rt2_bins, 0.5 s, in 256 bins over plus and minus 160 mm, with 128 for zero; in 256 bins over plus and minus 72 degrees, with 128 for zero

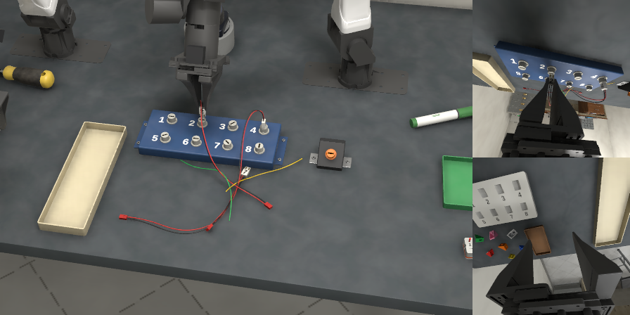R 396 -295 116, -1 0 -100, 1 100 0, 75. L 242 43 60, 51 0 -86, 0 100 0, 10. Camera 1236 325 1000, -67 -15 -72, -19 98 -3

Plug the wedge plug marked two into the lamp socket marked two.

0 128 128 128 128 128 128 0 127 128 125 129 129 128 255
